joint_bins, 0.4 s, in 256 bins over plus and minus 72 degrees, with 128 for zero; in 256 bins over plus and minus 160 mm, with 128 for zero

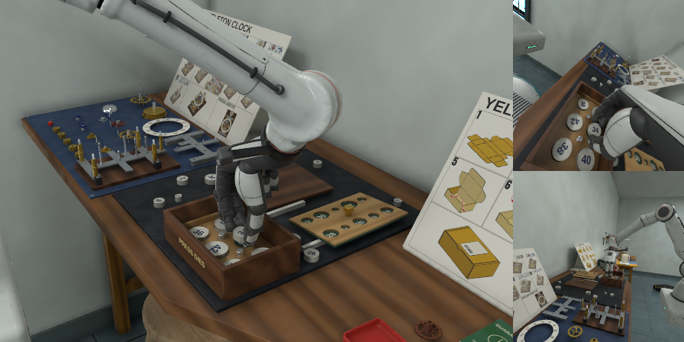R joints 22 24 100 9 89 -154, 544 -69 56, 0 0 -100, 0 100 0, 27, tips 22 42 176, 33 91 178, 9 91 178, -14 59 85, -30 58 77. Torso joints 469. Base. Camera 178 -754 555, 44 78 -45, 87 -49 1

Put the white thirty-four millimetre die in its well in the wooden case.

128 129 128 129 126 128 23 128 128 128 128 128 128 128 128 128 128 128 128 128 128 128 128 128 128 128
